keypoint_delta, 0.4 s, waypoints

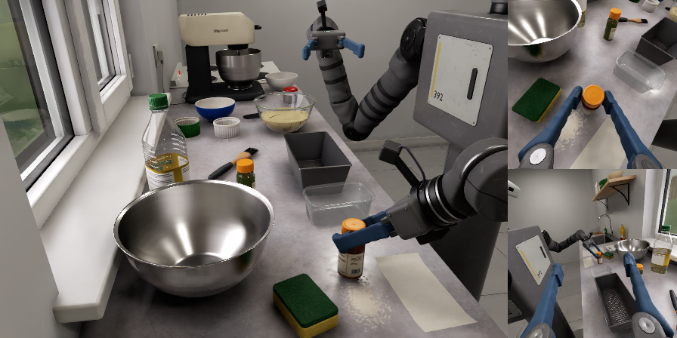R 197 175 1039, -4 7 -100, -100 1 4, 124. L 153 392 546, -51 68 53, 72 0 69, 42. Camera 474, -2 43 90, 100 3 0

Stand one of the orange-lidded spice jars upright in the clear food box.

R500500500 L500489502489500487514500513
